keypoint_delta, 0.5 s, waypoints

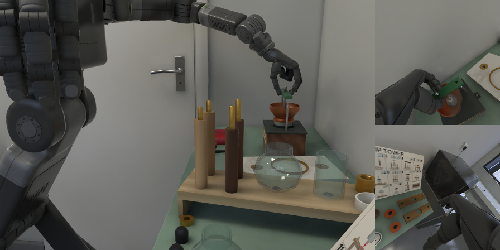R -111 28 278, 0 100 0, 36 0 -93, 96, tips 15 -12 123, 21 106 124, 4 106 125, -13 107 122, -28 104 102. L 303 172 1003, 3 100 -1, -99 3 16, 18, tips 15 -31 124, 23 -64 125, 6 -64 125, -11 -42 56, -22 -42 51. Base. Camera 377, -1 26 96, 100 3 0

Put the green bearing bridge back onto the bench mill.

R499500501501500499501498499 L500520501514501496486501501t500486496i499507498m500507497r500500500l501501501 B500500500
